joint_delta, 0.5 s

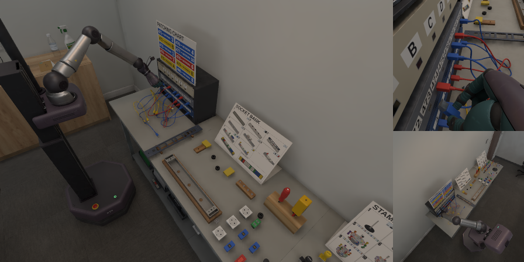R joints -33 66 -21 73 140 -38 -15, 708 86 943, 59 6 -80, -7 -99 -12, 2, tips 16 35 124, 16 59 125, 6 45 63, -10 43 56, -22 41 51. Torso joints 802. Base. Camera 135 -1226 1842, 41 58 -70, 83 -55 2

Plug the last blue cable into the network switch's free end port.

R566459562529517560472498t501512496i501487495m500500500r500500500l500500501
